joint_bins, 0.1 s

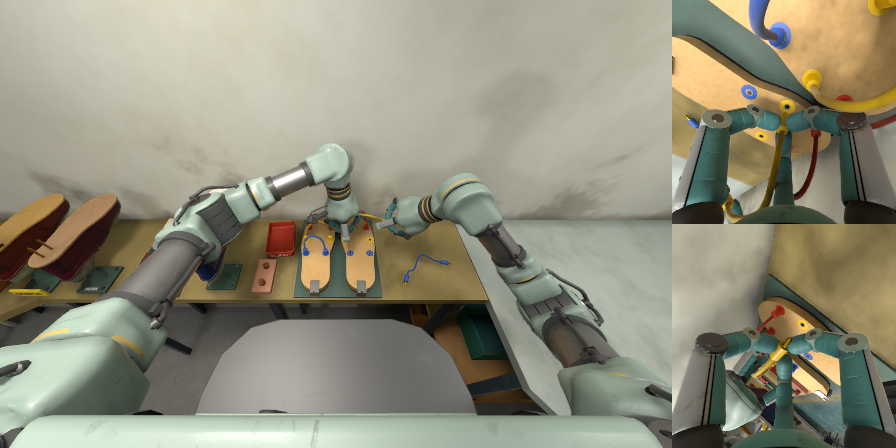R joints 39 35 -32 121 89 -107 -89, 517 -138 108, 43 43 -79, -90 17 -39, 13, tips 0 -16 132, 11 6 132, -13 8 132. L joints 71 8 -72 78 113 -115 -12, 520 -30 60, -7 -14 -99, 43 89 -16, 8, tips 0 11 131, 11 -6 132, -10 -6 131. Torso joints 369. Base. Head 0 49. Camera 105 -1 581, 66 0 -75, 0 -100 0

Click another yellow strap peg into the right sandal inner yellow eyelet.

128 128 128 128 128 128 128 0 128 128 128 128 128 128 128 128 128 127 128 128 130 125 129 128 0 128 128 128 128 128 128 128 128 128 128 128 128 128 128 128
